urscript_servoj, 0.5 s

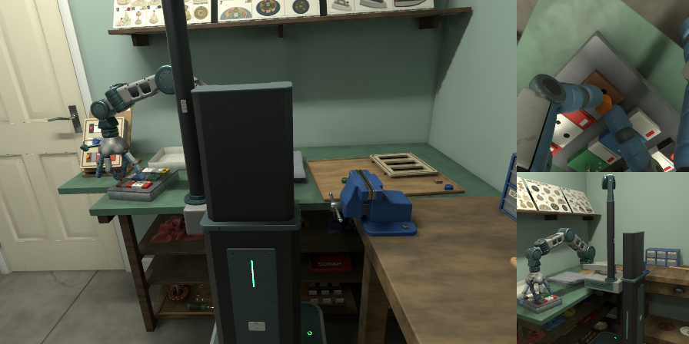R joints -25 -63 48 68 -1 64 97, 232 559 84, 0 -1 -100, 99 -15 0, 9, tips 0 -13 156, 98 0 156, 0 14 156, -97 0 156. Torso joints 579. Base. Camera -894 -99 539, 92 10 -37, 8 -100 -6
servoj([-0.4278, -1.0973, 0.8391, 1.1850, -0.0104, 1.1234, 1.6867])
rq_move(241)
set_thumb([0.000, -0.013, 0.156])
set_index([0.098, 0.000, 0.156])
set_middle([0.000, 0.014, 0.156])
set_ring([-0.097, 0.000, 0.156])
set_torso([0.579])
set_base([0.000, 0.000, 0.0000])

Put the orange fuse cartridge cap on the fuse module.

servoj([-0.4310, -1.0963, 0.8656, 1.1901, -0.0049, 1.0942, 1.6840])
rq_move(255)
set_thumb([0.000, 0.009, 0.141])
set_index([0.097, 0.000, 0.156])
set_middle([0.000, -0.023, 0.128])
set_base([0.000, 0.000, 0.0001])
